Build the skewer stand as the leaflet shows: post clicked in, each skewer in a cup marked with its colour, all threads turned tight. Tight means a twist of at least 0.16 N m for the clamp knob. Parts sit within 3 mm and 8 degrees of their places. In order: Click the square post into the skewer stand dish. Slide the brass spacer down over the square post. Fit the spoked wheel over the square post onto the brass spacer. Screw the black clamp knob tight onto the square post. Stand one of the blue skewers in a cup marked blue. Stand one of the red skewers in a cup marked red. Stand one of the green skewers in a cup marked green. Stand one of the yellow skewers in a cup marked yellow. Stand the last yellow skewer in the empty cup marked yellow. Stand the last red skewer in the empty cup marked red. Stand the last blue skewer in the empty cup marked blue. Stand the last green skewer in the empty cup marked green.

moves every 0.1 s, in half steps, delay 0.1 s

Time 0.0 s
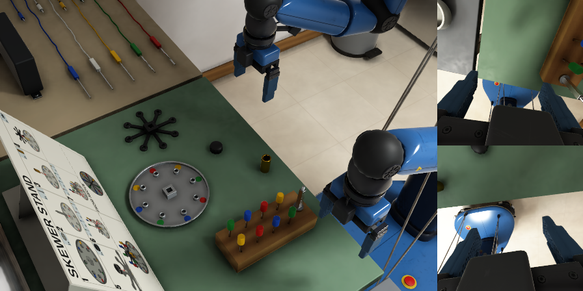C550 R526712471500600500440500580094e596678500 L565712373500600500440500580094e637669403

hold
B502500500
B508499500
B516497500
B523495499
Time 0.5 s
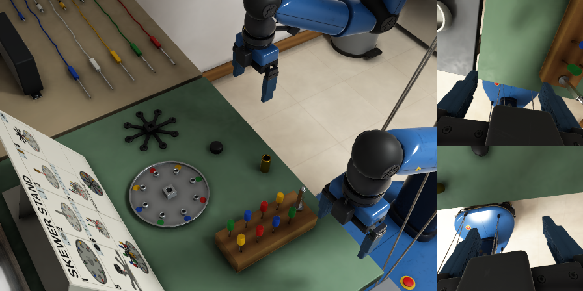C550 R524711470500600500440500580094e593678498 L562711372500600500440500580094e634669402

B527495499
B529495500
B528495500
B523496499
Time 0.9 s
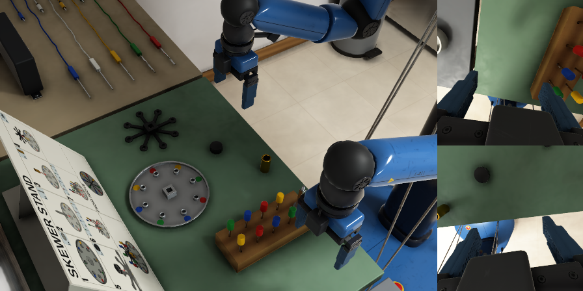C550 R512712465500600500440500580094e585678494 L551712367500600500440500580094e625669398

B516497499
B509499500
hold
hold
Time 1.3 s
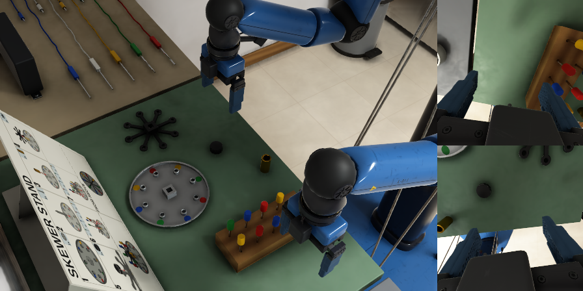C550 R507712462500600500441500580094e578678491 L545712364500600500441500580094e618669394

hold
hold
hold
R509498489498500502460 L502498484496500504500
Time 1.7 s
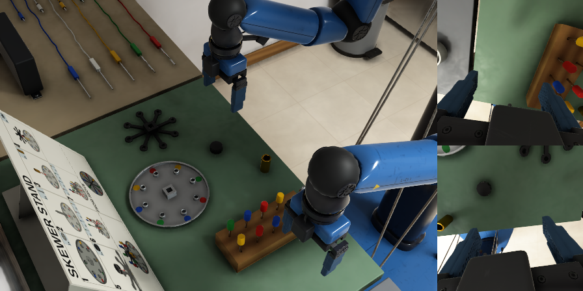C550 R508712462500600500441500580094e578678491 L546712364500600500441500580094e618669394

R520494478498500502460 L511494467493500509500
R527492471498502502460 L519492448491500513500
R533492467498502504460 L524490437489500515500
R544492453496500504460 L519490446489500515500
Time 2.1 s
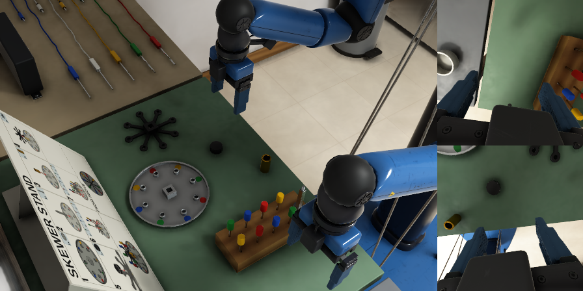C550 R513710456498600499441500581060e582678491 L549710354491599494441500580094e623671393

R552490441494500505472 L510494461491500511500
R557490428495502507500 L504498481
R560490420495502507500
R560490416493502507500 L500500500
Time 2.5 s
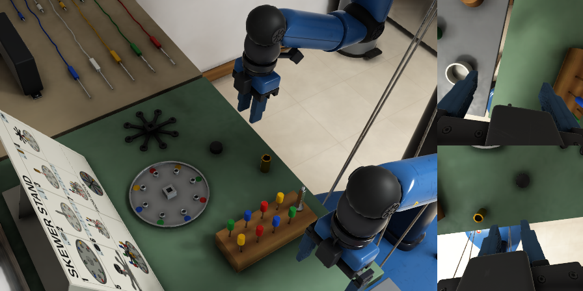C550 R524709444493600496442499581032e586679492 L551709349486599490441500581094e626672393

R558490414493502509500
R553488408493502509500
R547488405493502509500
R539488402493504509500
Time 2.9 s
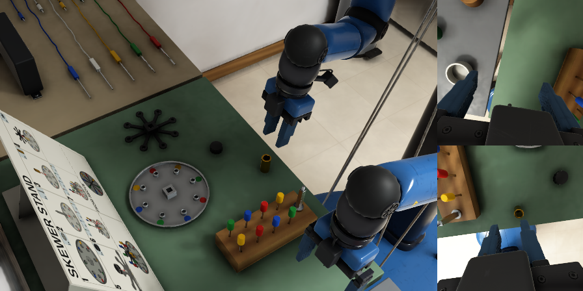C550 R536706424486599492443499582032e587679490 L551709349486599490441500580094e626672393

R532490400491504509500
R529492405493502507500
R524496417495500507500
R516504442495500507500
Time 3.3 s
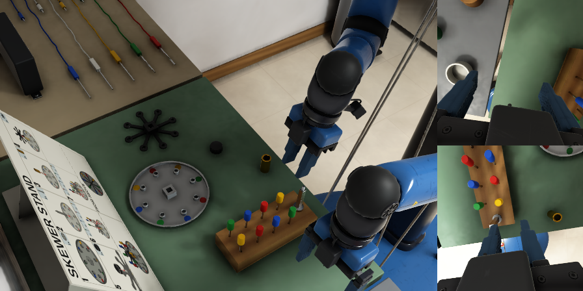C550 R544704403480597487445499583032e585677481 L551710349487599490441500580094e626672393

R509512467494502505500
R505510487
L500498502
hold
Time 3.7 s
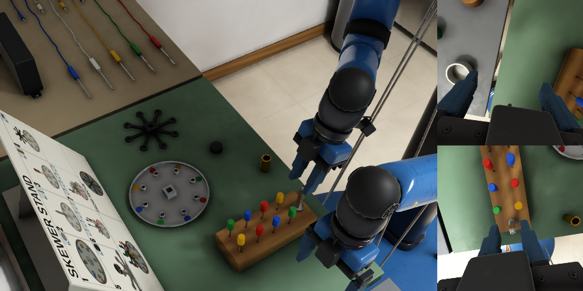C550 R546706397477596485446500584032e585676476 L551710349486599490441500580094e626672393

hold
R498518500
R498538500
R498552502
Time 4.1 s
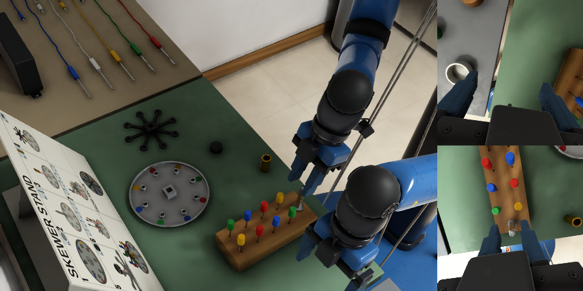C550 R545710397477596485446500584032e585677478 L551709349486599490441500580094e626672393

R500558502
R500548502
R500532500
R500516500
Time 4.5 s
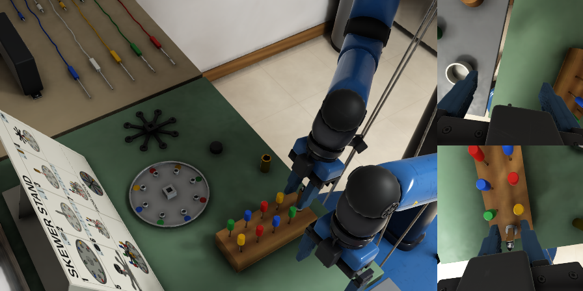C550 R545720397477596485446500584032e586677480 L551709349486599490441500580094e626672393

R502506500
hold
R500498500500500500468
R500498500
